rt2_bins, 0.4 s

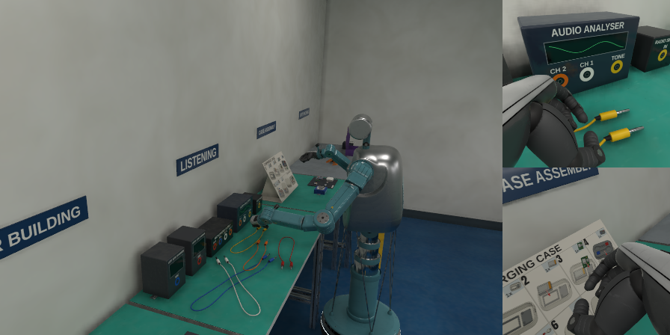R 521 -382 1086, 72 42 -55, 50 -87 0, 7, tips 18 31 106, 18 63 108, 6 44 74. L 552 285 862, -8 -64 -77, -99 12 0, 7, tips 18 -31 106, 18 -63 107, 6 -44 75. Base. Camera -89 2051 1710, 36 -90 -26, -93 -38 1

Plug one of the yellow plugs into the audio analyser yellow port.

0 128 128 128 128 128 128 234 128 128 128 128 128 128 128 128 128 125 102 104 148 125 122 235 128 128 128 128 128 128 128 128 128 128 128 128
